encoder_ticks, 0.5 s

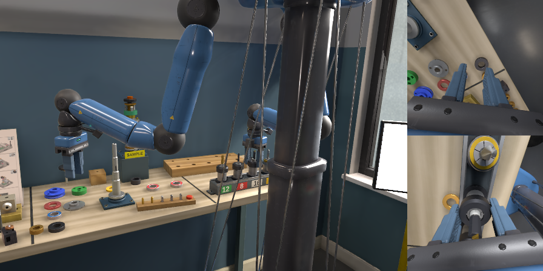R joints 8 -27 123 0 -96 -107, 269 -242 104, 0 0 -100, -99 -15 0, 49. L joints 45 7 107 0 -115 -9, 351 490 190, 0 -1 -100, -59 81 0, 30. Torso joints 826. Base. Camera -647 768 548, 76 -60 -24, -62 -79 2
2141,1746,3446,2048,951,834,49,2565,2131,3269,2050,741,1944,30,826,0,0,2048

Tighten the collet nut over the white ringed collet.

2141,1746,3446,2049,953,1550,39,2565,2131,3269,2050,741,1944,30,826,0,0,2048
